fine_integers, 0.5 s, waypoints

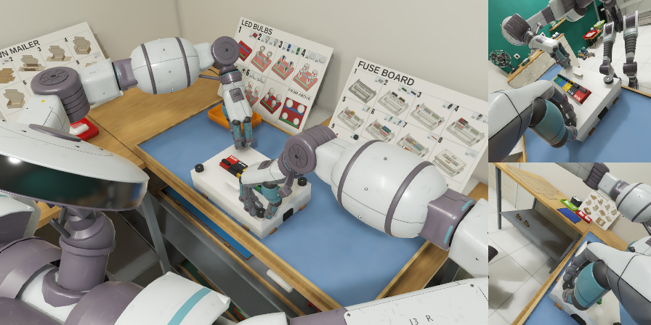R 556 -90 95, 0 -1 -100, 16 99 -1, 15, tips 21 40 153, 34 75 155, 9 74 153. L 781 91 96, 2 0 -100, 63 78 1, 15, tips 22 -39 153, 34 -75 154, 9 -75 154. Camera -44 -398 824, 66 38 -65, 46 -89 -6
55591,-9001,9477,-2530,-31282,194,1462,2090,3959,15259,3406,7512,15460,857,7411,15331,78118,9142,9615,10448,29381,72,1509,2214,-3946,15271,3362,-7492,15371,883,-7499,15381

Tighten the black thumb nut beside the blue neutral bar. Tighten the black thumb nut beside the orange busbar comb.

55560,-9025,9492,-9942,-29856,-11,130,2083,3847,15258,3488,7507,15459,860,7399,15253,78100,9033,9606,20596,23701,165,106,2253,-3979,15284,3363,-7486,15394,864,-7466,15341
